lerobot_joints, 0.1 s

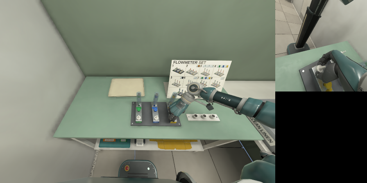R joints 77 67 -100 102 -61 74 80, 384 -236 911, -2 -1 -100, -58 82 0, 20, tips 17 28 124, 24 62 125, 6 63 125, -10 42 56, -22 41 51. Torso joints 760. Base. Camera 130 -6 1477, 64 2 -77, 2 -100 -1
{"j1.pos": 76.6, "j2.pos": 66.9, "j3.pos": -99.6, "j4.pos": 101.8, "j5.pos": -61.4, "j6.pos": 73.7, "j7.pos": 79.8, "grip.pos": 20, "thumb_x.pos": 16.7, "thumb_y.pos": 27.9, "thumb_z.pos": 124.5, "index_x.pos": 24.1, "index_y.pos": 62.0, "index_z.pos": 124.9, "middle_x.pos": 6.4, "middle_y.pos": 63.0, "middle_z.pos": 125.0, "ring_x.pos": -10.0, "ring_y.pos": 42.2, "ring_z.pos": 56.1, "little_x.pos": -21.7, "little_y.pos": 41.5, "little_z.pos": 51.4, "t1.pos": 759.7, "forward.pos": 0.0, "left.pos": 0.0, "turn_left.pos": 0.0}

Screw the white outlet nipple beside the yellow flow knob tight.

{"j1.pos": 74.7, "j2.pos": 73.8, "j3.pos": -98.8, "j4.pos": 107.6, "j5.pos": -62.4, "j6.pos": 58.9, "j7.pos": 96.7, "grip.pos": 21, "thumb_x.pos": 16.8, "thumb_y.pos": 29.5, "thumb_z.pos": 124.4, "index_x.pos": 24.1, "index_y.pos": 63.2, "index_z.pos": 125.0, "middle_x.pos": 6.3, "middle_y.pos": 64.2, "middle_z.pos": 125.2, "ring_x.pos": -10.4, "ring_y.pos": 41.8, "ring_z.pos": 56.5, "little_x.pos": -21.1, "little_y.pos": 40.6, "little_z.pos": 52.1, "t1.pos": 759.7, "forward.pos": 0.2, "left.pos": 0.1, "turn_left.pos": 0.0}
